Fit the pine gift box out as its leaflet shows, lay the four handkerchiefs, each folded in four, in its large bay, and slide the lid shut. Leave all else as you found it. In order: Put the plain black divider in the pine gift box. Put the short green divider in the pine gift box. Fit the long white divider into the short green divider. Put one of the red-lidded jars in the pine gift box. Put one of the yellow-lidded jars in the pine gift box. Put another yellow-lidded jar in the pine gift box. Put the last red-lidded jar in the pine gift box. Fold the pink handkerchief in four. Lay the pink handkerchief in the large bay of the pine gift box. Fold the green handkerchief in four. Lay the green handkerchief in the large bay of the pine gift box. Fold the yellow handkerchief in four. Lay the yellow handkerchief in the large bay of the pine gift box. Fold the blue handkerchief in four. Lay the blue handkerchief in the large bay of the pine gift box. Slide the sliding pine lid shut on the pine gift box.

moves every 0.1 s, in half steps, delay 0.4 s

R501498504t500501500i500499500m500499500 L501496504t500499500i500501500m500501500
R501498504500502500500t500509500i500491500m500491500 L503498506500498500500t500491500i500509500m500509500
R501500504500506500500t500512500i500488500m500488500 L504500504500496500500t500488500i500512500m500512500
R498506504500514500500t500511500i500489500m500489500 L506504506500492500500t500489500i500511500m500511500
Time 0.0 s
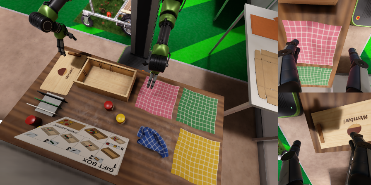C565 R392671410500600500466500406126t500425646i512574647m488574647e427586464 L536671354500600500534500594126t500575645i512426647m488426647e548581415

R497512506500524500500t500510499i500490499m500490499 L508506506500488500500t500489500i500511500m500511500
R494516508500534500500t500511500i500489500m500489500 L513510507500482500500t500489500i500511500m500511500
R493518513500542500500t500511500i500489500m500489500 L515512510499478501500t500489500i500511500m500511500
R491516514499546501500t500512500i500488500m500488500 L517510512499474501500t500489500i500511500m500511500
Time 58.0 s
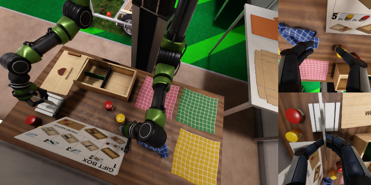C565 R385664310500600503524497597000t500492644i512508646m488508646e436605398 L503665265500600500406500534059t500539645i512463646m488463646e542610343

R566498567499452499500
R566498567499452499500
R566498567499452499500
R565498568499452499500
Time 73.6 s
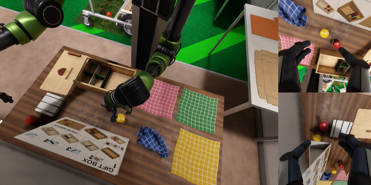C565 R360645287500600500508500600074t500454646i512545647m488545647e414587374 L486646291500600500401500513074t500546645i512455646m488455646e543622360

R500552503e499552499 L501554501e497556497
R501554504e499552499 L501554501e497556497
R503554503e500552497 L501554501e497554497
R503554503e500552497 L501554501e499554499
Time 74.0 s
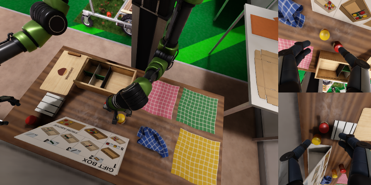C565 R360655287500600500508500600074t500454646i512545647m488545647e414596374 L486656291500600500401500513074t500546645i512455646m488455646e543631360

R501552501e500550497 L501554501e499554499
R501548501e499550496 L501550501e499554496
R501540501e500552497 L501540501e496554493
R501526501e500538497 L501526501e496540493
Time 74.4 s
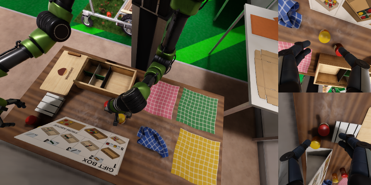C565 R360665287500600500508500600074t500454646i512545647m488545647e414605374 L486665291500600500401500513074t500546645i512455646m488455646e543640360

hold
hold
hold
hold
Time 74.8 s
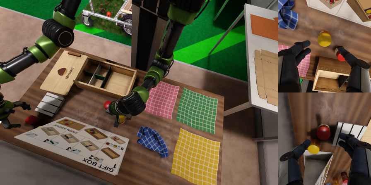C565 R360673287500600500508500600074t500454646i512545647m488545647e414614374 L487674291500600500401500513074t500546645i512455646m488455646e543650360

R501504501m500499500 L501504501t500499500i500501500m500501500
R501508501t500507500i500495500m500495500 L501508501t500490500i500508500m500508500
R501516501t500503500i500497500m500497500 L501518499t500497500i500504500m500504500
R501524501t500506500i500495500m500495500 L501526499t500489499i500509500m500509500
